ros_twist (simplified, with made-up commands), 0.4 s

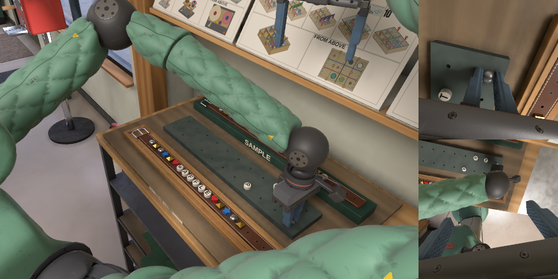R 509 -389 460, 0 0 -100, 0 -100 0, 110. L 504 -415 43, 0 -1 -100, -92 40 0, 18. Camera -80 -501 683, 71 37 -59, 47 -88 1

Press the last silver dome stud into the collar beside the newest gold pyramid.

right_twist: {linear: {x: 0.000, y: 0.000, z: 0.000}, angular: {x: 0.00, y: 0.00, z: 0.00}}
right_gripper: {position: 0.110}
left_twist: {linear: {x: -0.001, y: 0.001, z: 0.034}, angular: {x: 0.00, y: 0.00, z: 0.00}}
left_gripper: {position: 0.000}
